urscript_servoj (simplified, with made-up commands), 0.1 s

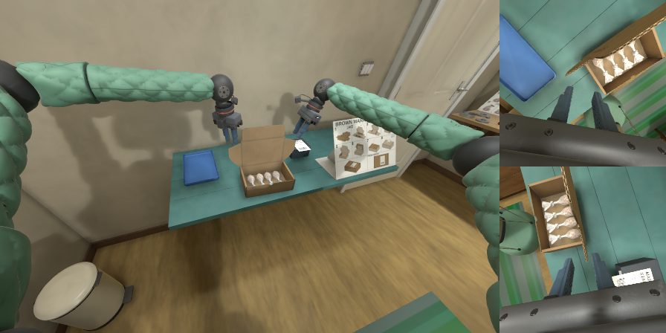R joints 86 40 -80 83 108 -86 -64, 885 -162 232, -13 39 -91, 95 30 -1, 31. L joints 109 42 -107 108 101 -75 34, 761 136 253, 8 -10 -99, -50 -87 5, 32. Torso joints 624. Base. Head 4 39. Camera 150 13 615, 77 6 -64, 8 -100 0
right: servoj([1.5029, 0.6896, -1.3988, 1.4440, 1.8824, -1.5005, -1.1176])
right: rq_move(184)
left: servoj([1.9054, 0.7305, -1.8596, 1.8818, 1.7551, -1.3151, 0.5897])
left: rq_move(181)
set_torso([0.624])
set_base([0.000, 0.000, 0.0000])
set_head([0.0764, 0.6777])

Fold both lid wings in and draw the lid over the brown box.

left: servoj([1.8978, 0.7391, -1.8567, 1.8755, 1.7500, -1.2955, 0.4227])
left: rq_move(180)
set_base([0.000, 0.000, -0.0002])
